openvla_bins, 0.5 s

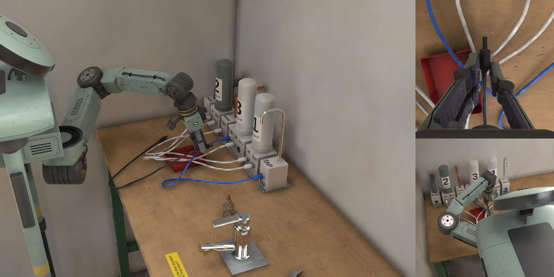R -23 24 1631, 27 77 59, 34 50 -80, 13. Base. Camera 949, 1 -86 -51

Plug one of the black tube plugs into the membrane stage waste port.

177 139 154 120 115 137 0 128 128 128
